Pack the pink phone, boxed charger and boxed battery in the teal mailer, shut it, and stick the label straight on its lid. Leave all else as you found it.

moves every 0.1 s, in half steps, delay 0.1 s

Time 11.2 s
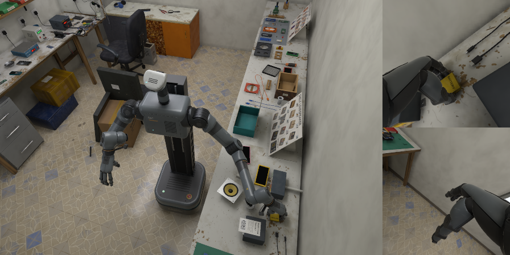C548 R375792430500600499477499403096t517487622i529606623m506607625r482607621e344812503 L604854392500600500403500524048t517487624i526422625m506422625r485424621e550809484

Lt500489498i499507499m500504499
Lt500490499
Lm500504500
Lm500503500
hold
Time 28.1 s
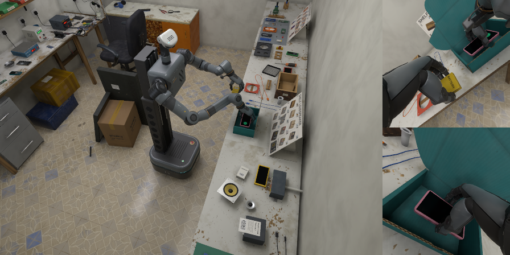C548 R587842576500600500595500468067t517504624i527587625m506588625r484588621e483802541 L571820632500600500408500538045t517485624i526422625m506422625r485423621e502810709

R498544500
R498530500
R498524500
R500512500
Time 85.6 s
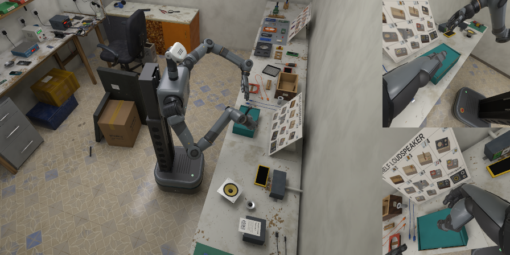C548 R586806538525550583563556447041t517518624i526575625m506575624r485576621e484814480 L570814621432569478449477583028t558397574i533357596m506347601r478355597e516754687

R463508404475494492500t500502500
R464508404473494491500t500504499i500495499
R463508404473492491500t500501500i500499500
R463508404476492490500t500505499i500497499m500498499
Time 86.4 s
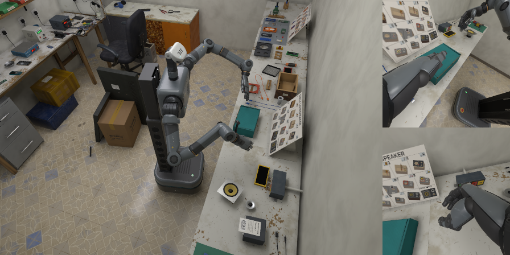C548 R571810496527574562575524439031t517523623i526570624m506571625r485572621e456808464 L570814621432569478449477583028t558397574i533357596m506347601r478355597e516754687

R462510406474494489500
R463510404473494491500
R463508404475494492500
R463510404475494492500
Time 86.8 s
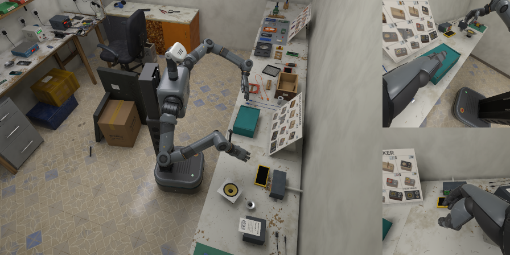C548 R563813475530582549579507439032t517522624i526571624m506572624r485572621e442804462 L570814621432569478449477583028t558397574i533357596m506347601r478355597e516754687

R463510404476494490500
R463510404476494490500
R463510404475494492500
R463510404473494491500
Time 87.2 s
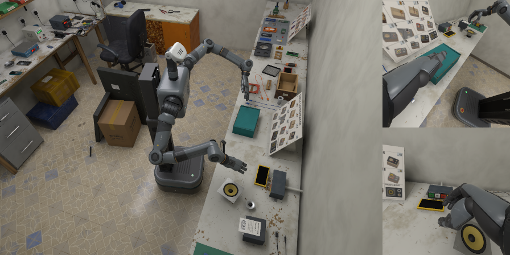C548 R555815453534587535582491443032t517522624i526571624m506572624r485572621e431801463 L570814621432569478449477583028t558397574i533357596m506347601r478355597e516754687

R463510404474494489500e466484504
R462512406476494490500
R463510404475494492500
R461510403473494491500
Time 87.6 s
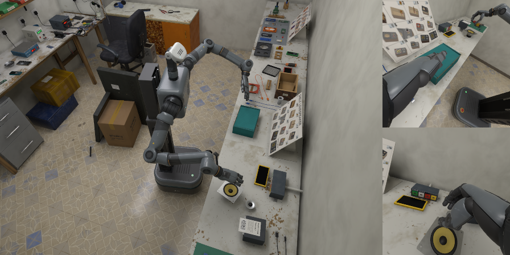C548 R548818432539590521583475451032t517522624i526571624m506572624r485572621e424798464 L570814621432569478449477583028t558397574i533357596m506347601r478355597e516754687

R463510404474494489500
R461512403474494489500
R463512404475496492500
R463510404475496492500
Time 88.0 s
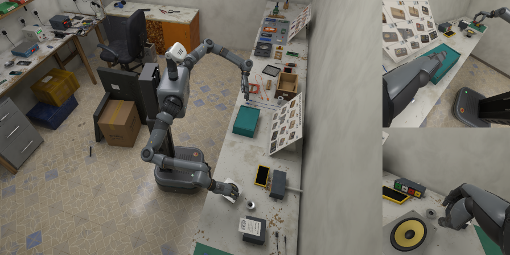C548 R540820411545589506583461461032t517522624i526571624m506572624r485572621e422795464 L570814621432570478449477583028t558397574i533357596m506347601r478355597e516754687

R463510404473494491500
R463516404473494491500
R468522405475494492500
R484528426481496493500
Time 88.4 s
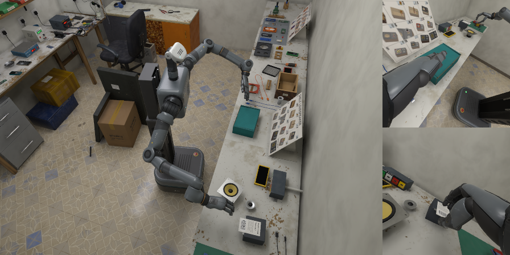C548 R532823390551585492581449473032t517522624i526571624m506572624r485572621e426797463 L570814621432570478449477583028t558397574i533357596m506347601r478355597e516754687

R506536458
R517532484496500501500
R511516497
hold
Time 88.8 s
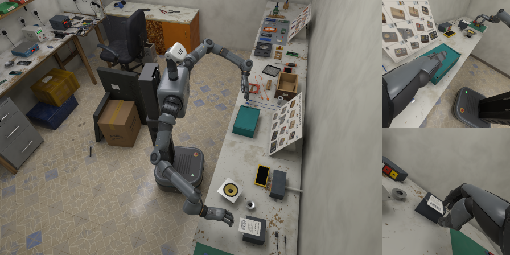C548 R532830379554583487580444479032t517522624i526571624m506572624r485572621e436801461 L570814621432570478449477583028t558397574i533357596m506347601r478355597e516754687

hold
hold
hold
R517514498500498500500
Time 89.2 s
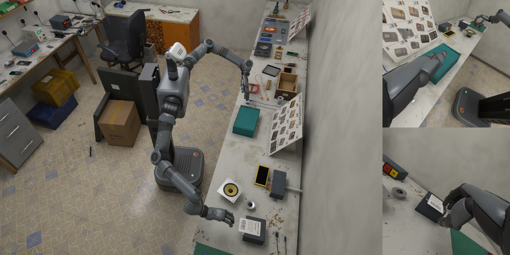C548 R533830379554583486580444479032t517522624i526571624m506572624r485572621e436801461 L570814621432570478449477583028t558397574i533357596m506347601r478355597e516754687

R532528498500496500500
R544538497500496500500
R551540494500496500500
R550530492
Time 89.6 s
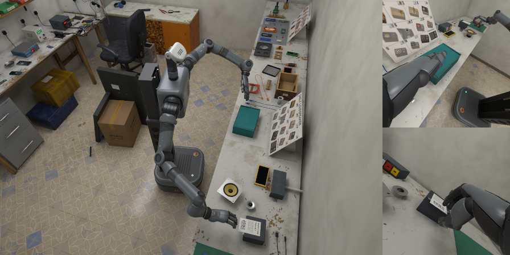C548 R537834379554583487581444481032t517522624i526571624m506572624r485572621e443802460 L570814621432570478449477583028t558397574i533357596m506347601r478355597e516754687

R543518492
R534508494500500500500
R528502495
R526500494
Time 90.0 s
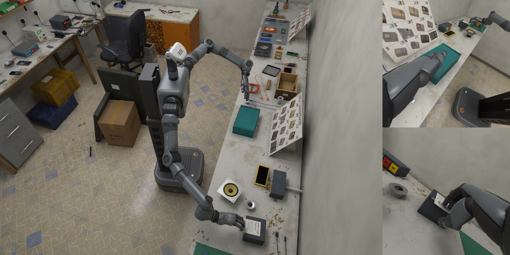C548 R548839377555583488581444482032t517522624i526571624m506572624r485572621e455801459 L570814621432570478449477583028t558397574i533357596m506347601r478355597e516754687

R524500494
R516500496
hold
hold
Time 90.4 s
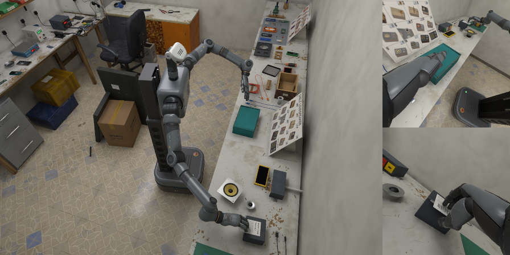C548 R553840376555583488581444482032t517522624i526571624m506572624r485572621e461799458 L570814621432570478449477583028t558397574i533357596m506347601r478355597e516754687

hold
hold
hold
R502498500t500506500i500497501m500496501r500495500
R502498499
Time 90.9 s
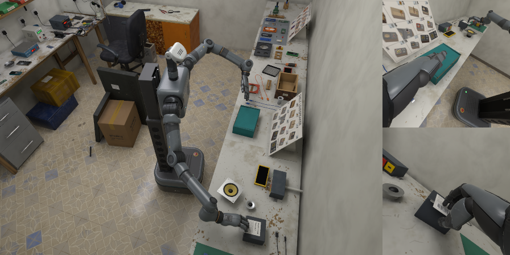C548 R553839376555583488581444482032t517523624i526571624m506572624r485571621e461799458 L570814621432570478449477583028t558397574i533357596m506347601r478355597e516754687

Rt500506500i500495500m500495500r500494500
Rt500505500i499493500m500494500r500494500
Rt500505500i499493500m500499500r500494500
Rt500505500i499494500r501494500
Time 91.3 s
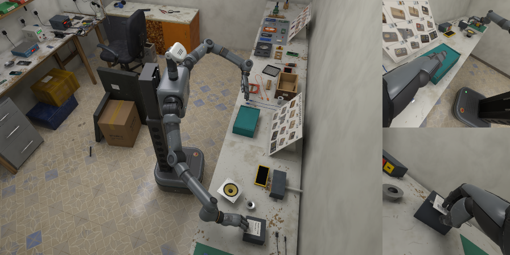C548 R554839376555583488581444482019t517530624i525565625m506567625r486564621e461799458 L570814621432570478449477583028t558397574i533357596m506347601r478355597e516754687

R498500500t500505500i500498499m500500499r501494500
R500498500t500505499r501494500
R500496500t500506499r500499499
Rt500508498i500495499m500498500r500499499
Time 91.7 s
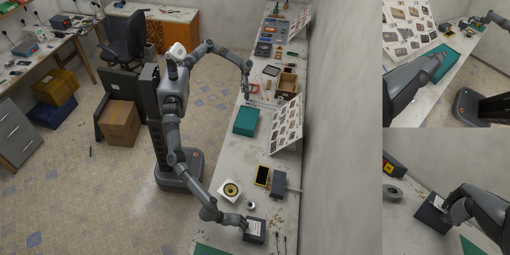C548 R553838376555583488581444482014t517534624i525562625m506566625r486559622e461799458 L570814621432570478449477583028t558397574i533357596m506347601r478355597e516754687

R502498500m500498499
R502496499i500495499m500498499r500498499
Rt501504499i500495499m500498500
Rt501504499i500495499m500498500
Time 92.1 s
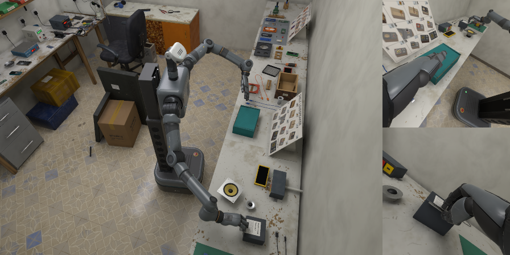C548 R553838376555583488581444482006t517540623i525560624m506564624r486558621e461799458 L570814621432570478449477583028t558397574i533357596m506347601r478355597e516754687

Rt501505498i500495498
Rt501506498i499494498m500498499
Rt501506498i499493498m500498499
Rt500506498i499492498
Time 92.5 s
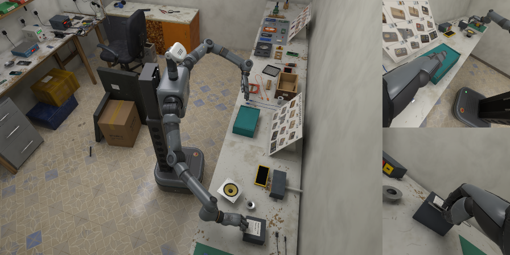C548 R553837376555583488581444482002t517542622i525559624m506562623r487557620e461799458 L570814621432570478449477583028t558397574i533357596m506347601r478355597e516754687

Rt501507498
Rt501508497i499491497m500498500r500499500
R500502500t501509497
R502490500t501510496i499490496
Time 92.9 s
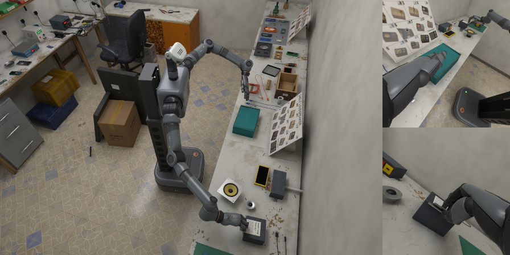C548 R554837376555583488581444482000t517543622i525558624m506560623r487557620e461799458 L570814621432570478449477583028t558397574i533357596m506347601r478355597e516754687

R504476501t501511496i499489496m500498499r500498499
R504464499i499488496r500497499e485486492
R504458501t502510496i499488495m500497499r500499500
R502452500t502511495i499488495
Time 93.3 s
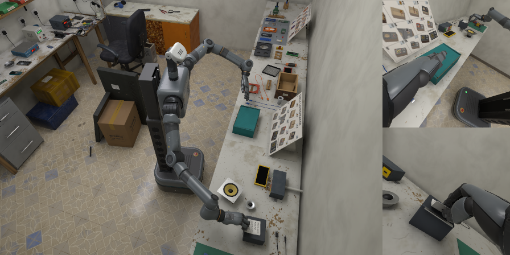C548 R555832376555583488581444482000t516545621i524556624m506560623r487555620e459798457 L570814621432569478449477583028t558397574i533357596m506347601r478355597e516754687

R502446500t503512495m500495498
R498432500t503513495i499489496r500499500
R496420501t503514494i499488495
R495426503
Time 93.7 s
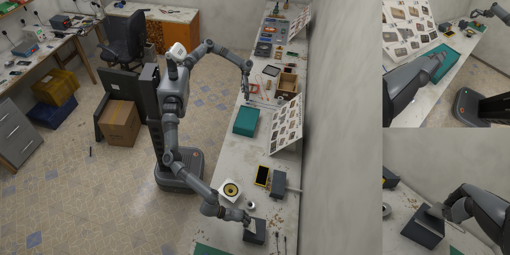C548 R554819376554583488581444482000t516545621i524555624m506560623r487555620e455794455 L570814621432569478449477583028t558397574i533357596m506347601r478355597e516754687

R497444503t503516493i499486494m500493497r500498500
R498470501
R500490500t504518492i499485494r500498499
hold
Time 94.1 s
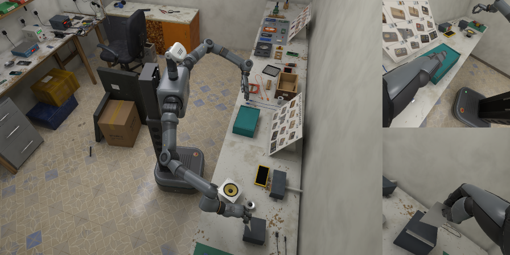C548 R553810376554583488581444482000t516545621i524555624m506559623r487553620e452791453 L570814621432569478449477583028t558397574i533357596m506347601r478355597e516754687

Rt504520491i499484493m500492497r500498499
R500500500t505521490i499483492m500491496r500499500
hold
R501500504t505523488i499482491
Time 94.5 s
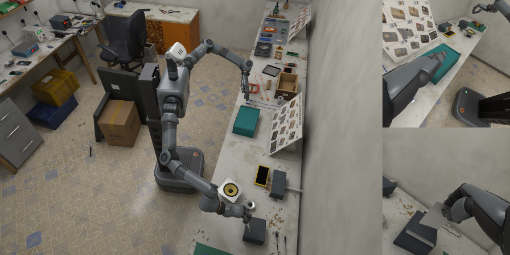C548 R553810376555583488581444482000t516546621i524555624m506559623r487551619e452791453 L570814621432570478449477583028t558397574i533357596m506347601r478355597e516754687

R504498524501500502500 L506500501500504498500
R509496548501500504500t505524487i498481490m500490495r500499500 L510502502501508494500
R516494576500500506500e445500507 L512502501502508492500
R520492600502502507500t506525486i498480490m500489495r500498500 L512502503502508492500
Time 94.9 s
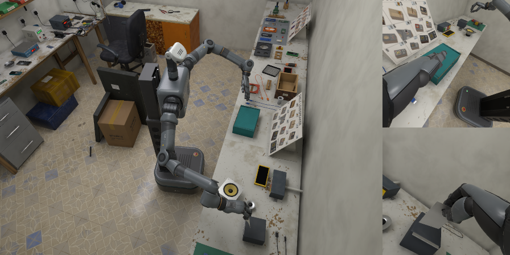C548 R555809383553584488582446481000t516546621i524555624m506559623r487551619e448791454 L572814621433571481452477585028t558397574i533357596m506347601r478355597e517754687

R521490611504502507500 L516500504502512492500
R521492611504500507500t507527485i498479489m500488494r500498499 L520502503502514490500
R524494609504500507500 L524504504503516488500
R522494607504502509500 L524504504502516486500
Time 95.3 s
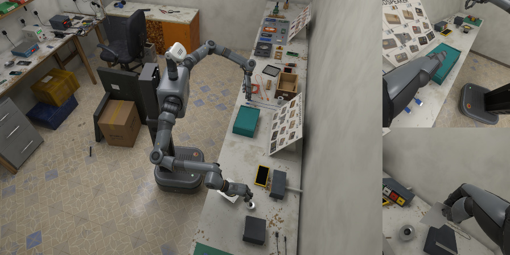C548 R559808406547587489585451479000t516546621i524555624m506559623r487549619e437791456 L575815622436576488458479588028t558397574i533357596m506347601r478355597e520755684

R520494608506502510500 L526504504502516486500
R520492608504502507500 L524504504503518486500
R522494609504502507500 L524504504503518486500
R522496607504502507500 L524504504503516486500
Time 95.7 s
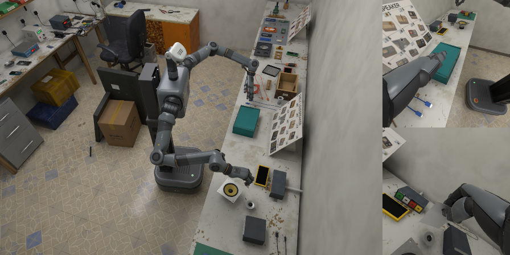C548 R563806429542590490587457476000t516546621i524555624m506559623r487549619e436796458 L581816624443582497468481593028t558397574i533357596m506347601r478355597e524756681

R522496607502502507500 L524502504503516486500
R520496608 L523502506503518486500
R519498610501500502500 L523504506503518486500
R520500608501502502500 L523504506503516486500
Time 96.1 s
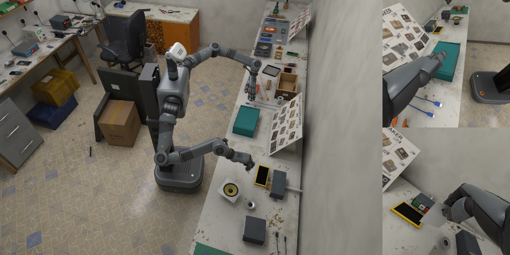C548 R567805452538592490588460474000t516546621i524555624m506559623r487549619e441801461 L586817625451587505478482596028t558397574i533357596m506347601r478355597e528757677

R520500608 L526504504503516486500
R520502608500502500500 L526506504503518486500
R520504608500502498500 L524506504503518486500
R520504606499502496500 L523504506503518486500
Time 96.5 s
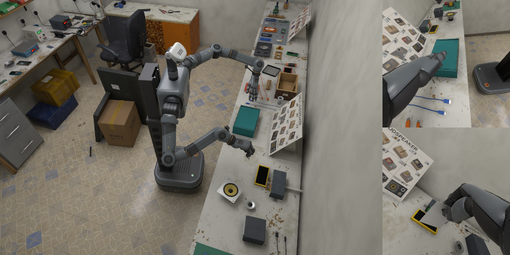C548 R571805476538592490588461472000t516546621i524555624m506559623r487549619e449807463 L592818626462591513488481598028t558397574i533357596m506347601r478355597e531757674

R520502608497500495500 L523502506503518486500
R518504608497500495500 L521504505503516486500
R518508608498502493500i498478488m500487493 L522504503501516488500
R518510608498502491500e558524541 L524504504501518488500
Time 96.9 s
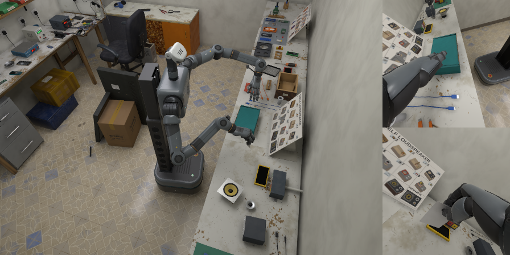C548 R575805499542590487585456472000t516546621i524555624m506559623r487549619e461813469 L597819628473594519499480598028t558397574i533357596m506347601r478355597e533757671

R520508608497502489500e557522543 L523504506503518486500
R520508608497502489500e558520550 L523504506503516486500
R518512608495502488500e554520555 L523504506503516486500
R518512610495502486500t508526486e551518558 L523504506503518486500
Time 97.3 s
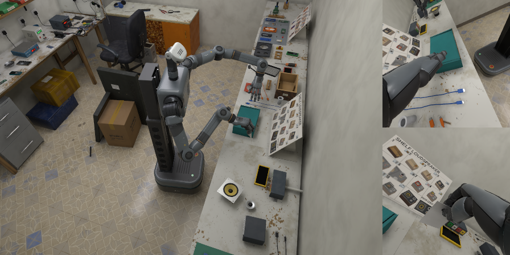C548 R579807522549586484581449471000t516546621i524555624m506559623r487549619e474818479 L603820629484596523509478597028t558397574i533357596m506347601r478355597e535757667

R518512608495500486500e550514562 L521506505503518486500
R518512608495500486500e550510564 L521504505503516486500
R518512608495502488500e549506568 L521504505503514488500
R518512608495502486500e548500572 L519504505503514488500
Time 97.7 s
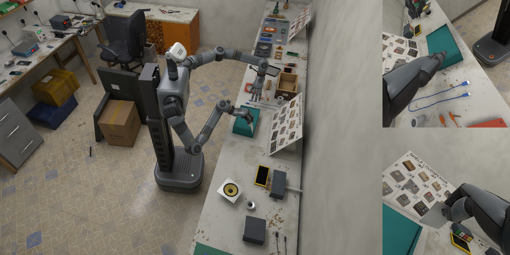C548 R583809545557579480575439473000t517546621i524555624m506559623r487549619e485821492 L608822631497596527519474595028t558397574i533357596m506347601r478355597e537757665

R518510608495502486500e543496573 L516504504502512490500
R517510603495502488500e539494572 L512502503502508492500
R514508584496500491500 L510502502500508494500
R509506560498500493500 L510502502500508494500
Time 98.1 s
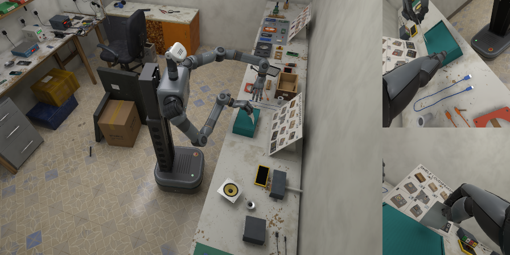C548 R587811568564573475568431474000t517546621i524555624m506559623r487549619e495820509 L612822631505596528524471593028t558397574i533357596m506347601r478355597e538757664

R504504532499500496500
hold
hold
hold
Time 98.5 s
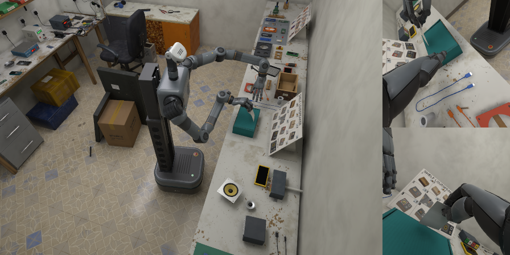C548 R588811574566571474566429474000t517546621i524555624m506559623r487549619e498819515 L613823632508596528526471592028t558397574i533357596m506347601r478355597e538758663

hold
hold
R504506501505506497500
R508512500509512496500t507525486m500487492
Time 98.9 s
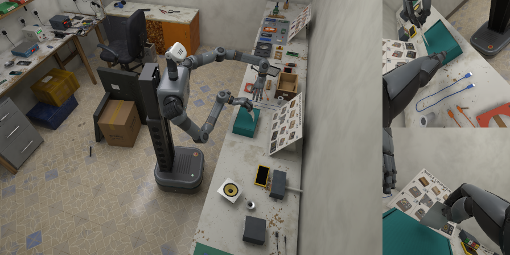C548 R588812573566571475566429474000t517546621i524555624m506559623r487549619e498819515 L613823632508596528526471592028t558397574i533357596m506347601r478355597e538758663

R510516501512516495500
R510518502514518495500
R501524504509512496500
R492530506504506499500
